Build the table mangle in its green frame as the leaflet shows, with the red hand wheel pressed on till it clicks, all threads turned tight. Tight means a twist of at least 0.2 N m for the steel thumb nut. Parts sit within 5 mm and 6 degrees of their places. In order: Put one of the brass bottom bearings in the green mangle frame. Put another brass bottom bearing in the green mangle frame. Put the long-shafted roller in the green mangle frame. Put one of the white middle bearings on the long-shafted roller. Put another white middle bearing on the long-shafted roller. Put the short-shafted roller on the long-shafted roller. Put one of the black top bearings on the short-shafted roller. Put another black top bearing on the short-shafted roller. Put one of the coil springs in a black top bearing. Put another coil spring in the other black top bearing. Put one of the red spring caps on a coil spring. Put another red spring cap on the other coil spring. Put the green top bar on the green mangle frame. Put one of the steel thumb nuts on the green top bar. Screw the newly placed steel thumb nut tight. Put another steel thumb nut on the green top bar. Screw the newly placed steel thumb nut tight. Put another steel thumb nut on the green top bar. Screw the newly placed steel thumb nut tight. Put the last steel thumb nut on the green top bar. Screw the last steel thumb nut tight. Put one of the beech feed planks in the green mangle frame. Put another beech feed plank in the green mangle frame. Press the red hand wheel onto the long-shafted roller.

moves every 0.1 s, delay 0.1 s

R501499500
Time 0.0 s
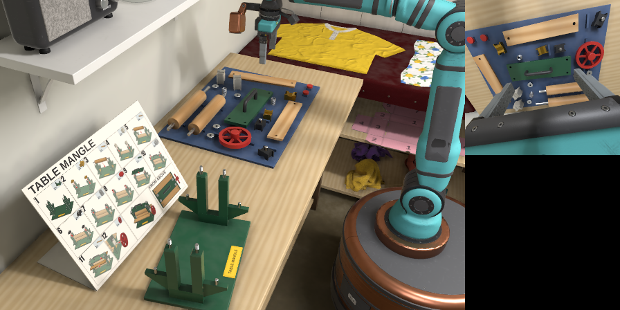C538 R533670608500600500467500406110

hold
R502499501 B500502500
R502499503 B500503500
R503499504 B500505500
R504499506 B501507500
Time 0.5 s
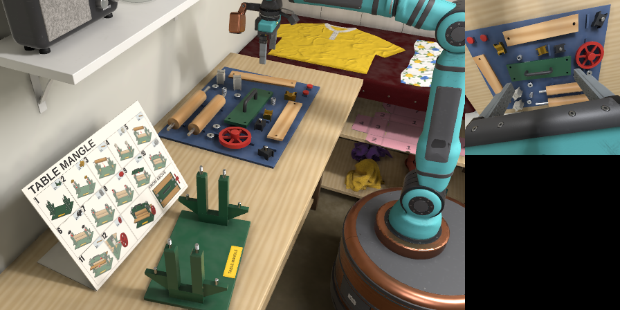C538 R533670608500600500467500406110

R505499508 B501509500
R505499509 B501510500
R506499511 B501511500
R507498512 B501513500
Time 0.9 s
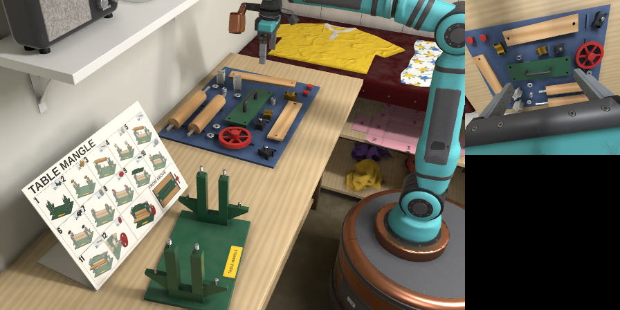C538 R533670608500600500467500406110

R507499514 B501514500
R508499515 B501515500
R508499516 B501516500
R508499516 B501517500
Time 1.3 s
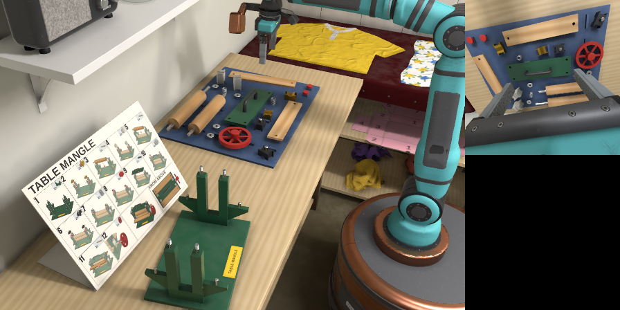C538 R533670608500600500467500406110

R509498516 B501517500
R509499517 B502517500
R509499518 B502518500
R509499518 B501518500
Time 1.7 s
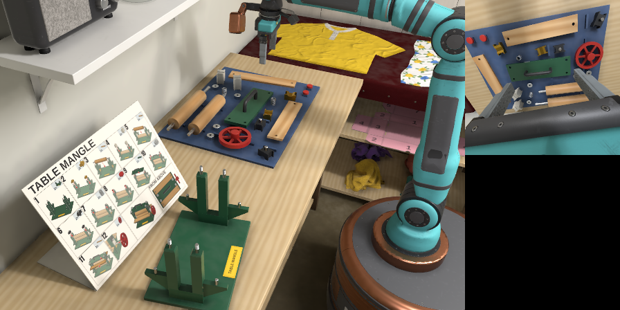C538 R533670608500600500467500406110

R508499517 B501518500
R509498516 B501517500
R508499516 B502516500
R508499515 B501515500
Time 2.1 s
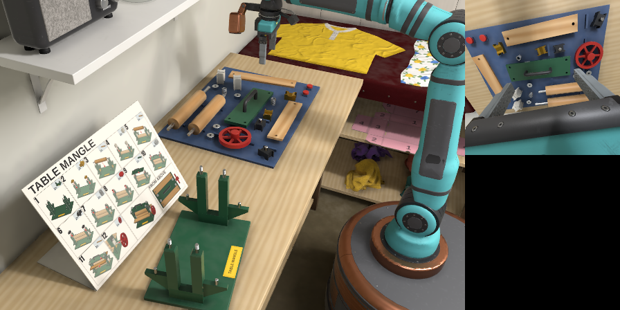C538 R533670608500600500467500406110

R508498515 B501515500
R508498514 B501514500
R507498512 B501513500
R506499511 B501512500
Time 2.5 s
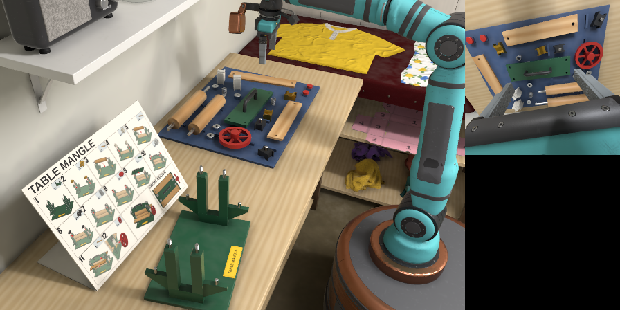C538 R533670608500600500467500406110

R505499510 B501510500
R505499508 B501508500
R504499507 B500507500
R504499505 B500505500
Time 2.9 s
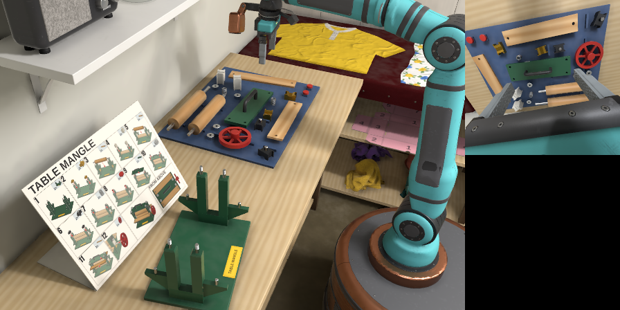C538 R533670608500600500467500406110

B500503500
R502499501
R501499500
hold
hold
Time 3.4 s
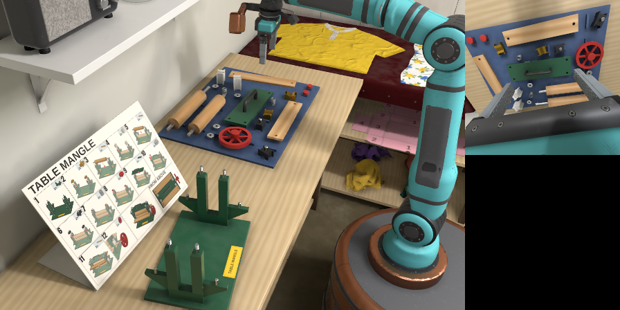C538 R533670608500600500467500406110

R503496502
R507494507
R513500516500499500500
R518511523500499500479
R522525529500499500500
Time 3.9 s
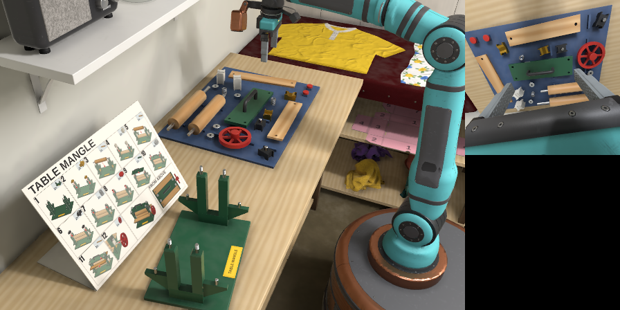C538 R535669611500600500467500406110

R525534533500498500472
R526540534
R526542534501498500482
R525544532501498500500
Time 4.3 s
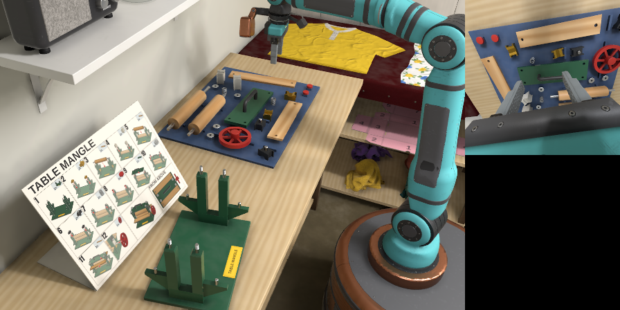C538 R543680622500600499469499405070

R524544531501497500500
R523546530
R521547528500498500500
R519546524500498500500
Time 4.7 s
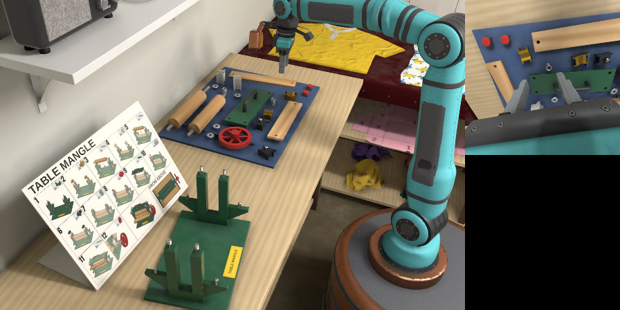C538 R551696634500600500472500404051

R516543520
R511534513
R507524507501499500500
R502512502
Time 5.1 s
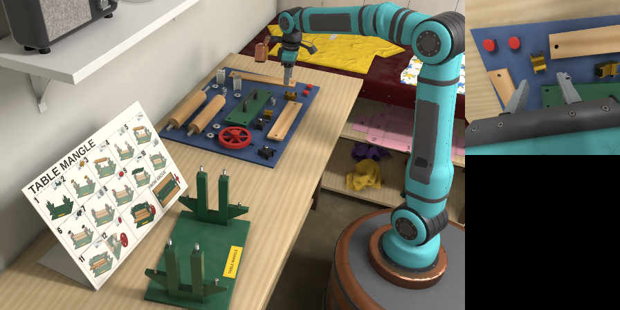C538 R557712642500600499473499404051

R501505499
hold
hold
hold
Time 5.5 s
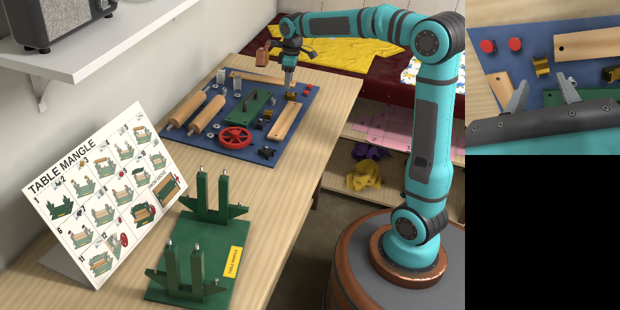C538 R558716643500600500474500403051

hold
hold
R501497498
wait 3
R500498499
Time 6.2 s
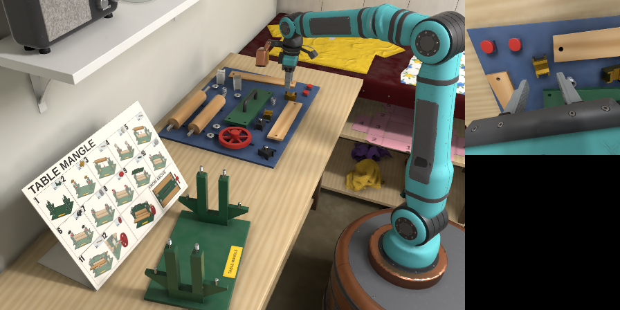C538 R558715643500600500474500403051

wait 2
R500507499
R500515499
R500523499
R500523499
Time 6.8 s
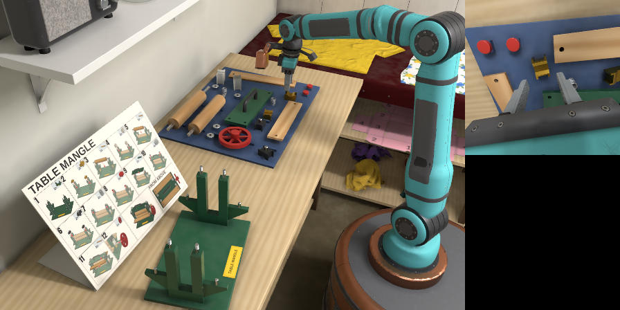C538 R558719643500600500474500403051

R501520499
R501516498
hold
R500503499
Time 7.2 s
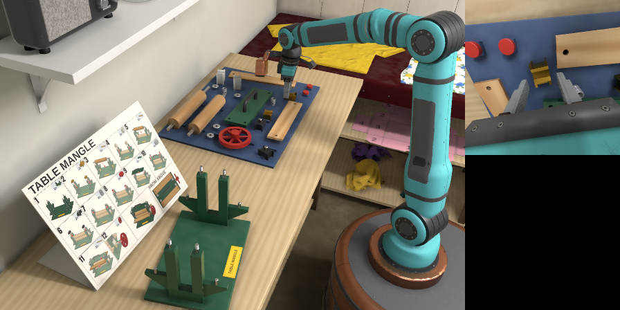C538 R558726643500600500474500403051

hold
R500499499500500500466
hold
hold
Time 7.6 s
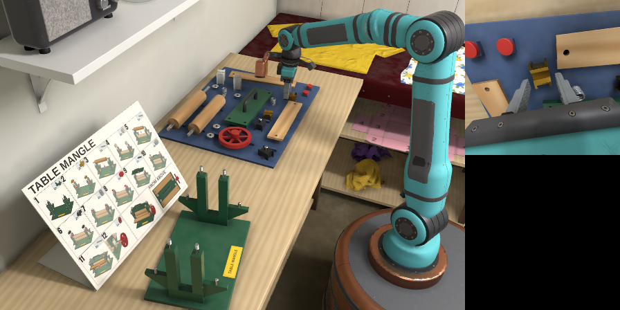C538 R558727643500600500474500403035

hold
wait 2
R501489499
R501480498
R501474492500498500500
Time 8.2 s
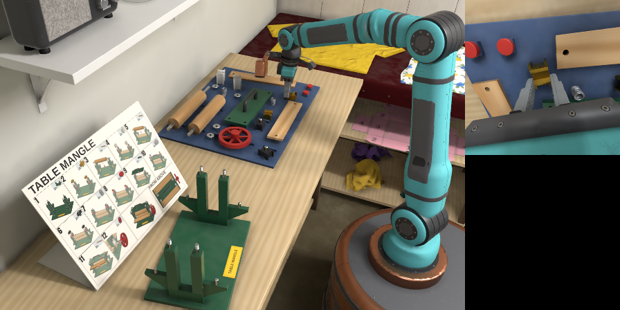C538 R558726643500600500474500403029

R500474483500496500500
R498476466500491500500
R496476450500487500500
R495476437500482500500
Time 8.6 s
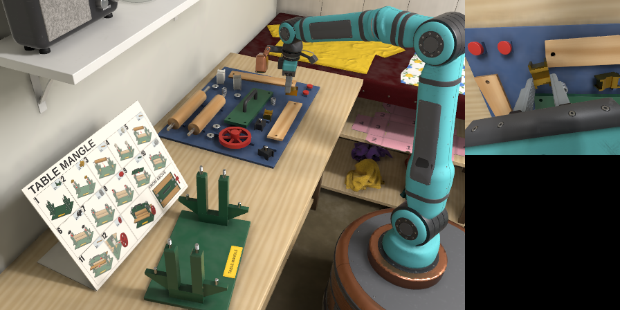C538 R557716633500600500483500401029

R493477430500479500500
R491478427500477500500
R489479425499476500500
R488480425499474500500
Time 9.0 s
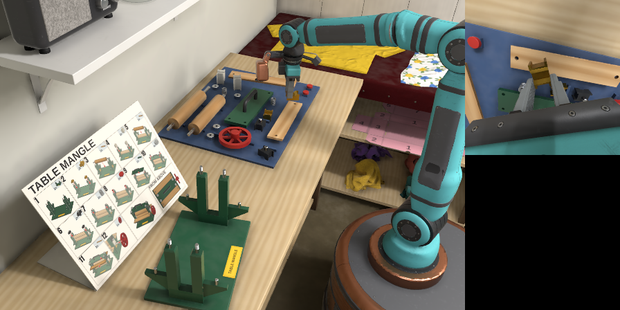C538 R555710611500600501507501400029

R488481425499473500500
R486481426499472500500
R485481425499471500500
R484482426499470500500
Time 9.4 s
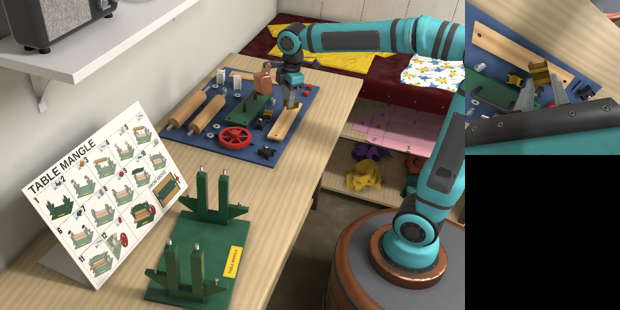C538 R550703585500600501539500408029

R483483426499469500500
R482483426499469500500
R481483427499468500500
R480483427499467500500
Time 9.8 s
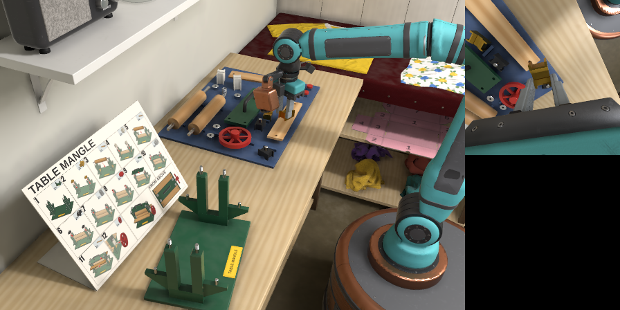C538 R543697555501600501574500433029

R479483427499467500500
R478484427499467500500
R477484427499467500500
R476484428499466500500
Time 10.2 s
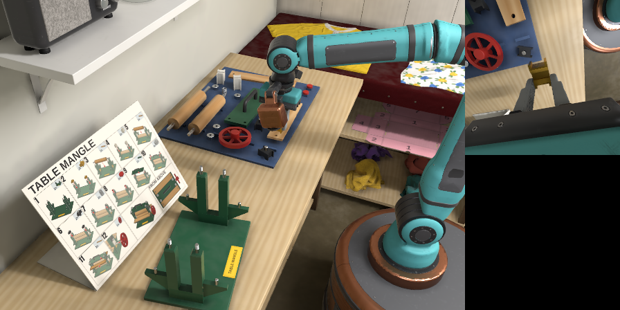C538 R537692533501600501593500463029

R475485428499466500500
R474486428499466500500
R473486428499467500500
R472485429499467500500
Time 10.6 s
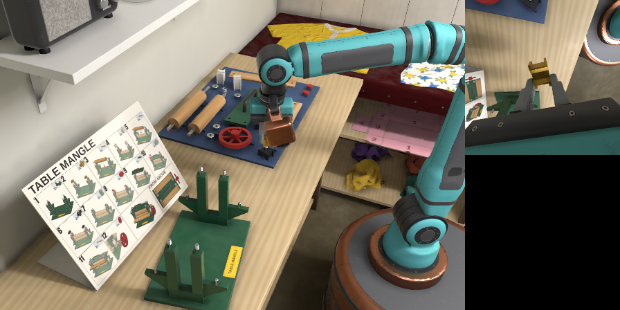C538 R527687504500600501600500509029

R471486429499467500500
R470486429499468500500
R470487429499468500500
R469487430499469500500
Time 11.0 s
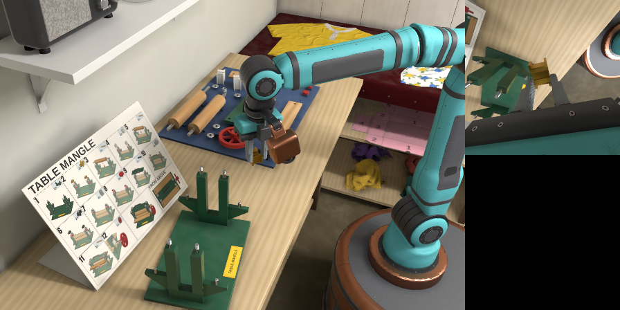C538 R516682479500600501589499547029

R468488431499470500500
R466488431500471500500
R465489432500472500500
R465489432500473501500
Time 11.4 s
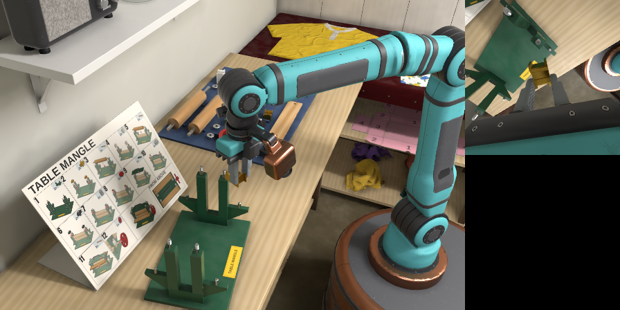C538 R506679458501600501569499572029

R464490433499474501500
R463491434499476501500
R462493436499477500500
R464496440500480500500
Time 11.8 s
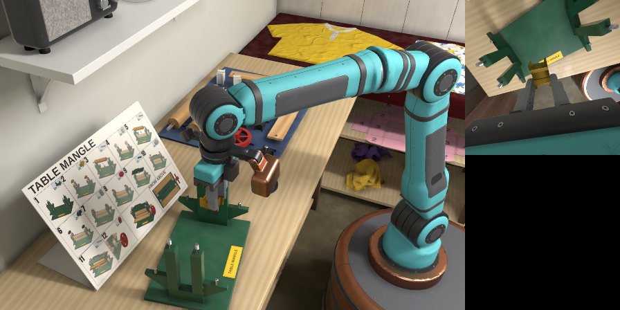C538 R491675431500600500540500592029

R468498447500483500500
R475502460500488500500
R483505474499492501500
R492504488499496501500
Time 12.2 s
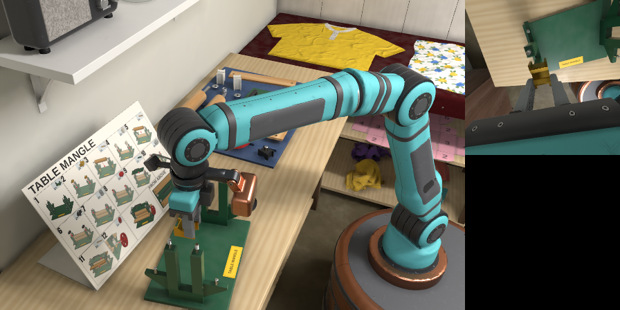C538 R481677414501600501524499597029

R498500496
hold
hold
hold
hold
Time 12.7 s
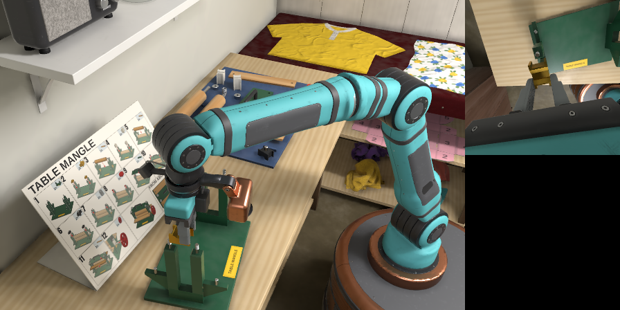C538 R480677413500600500522500598029

hold
R502498502
hold
R502498502
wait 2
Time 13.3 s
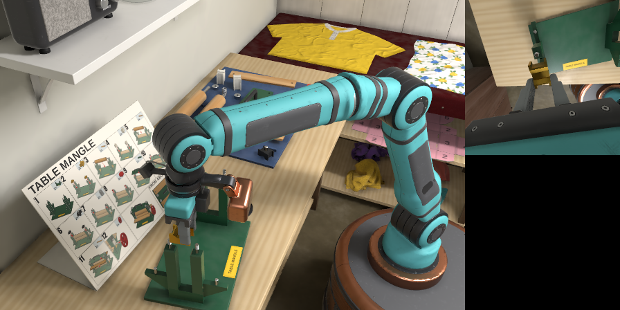C538 R480677413500600500522500598029

R502506500500499501508
R503514500
R503519500
R502517500501500501500
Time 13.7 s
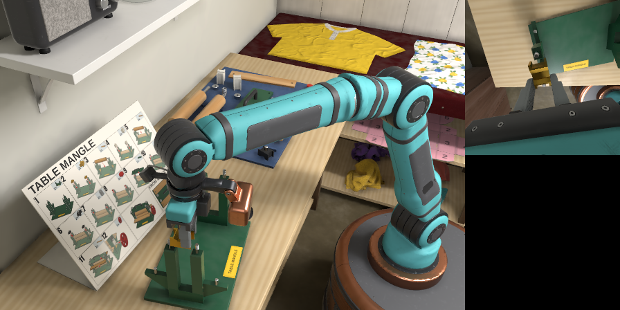C538 R481681413499600500521500598029

R501514500
R501513500
R501513501500500501500
R502514501500500503500
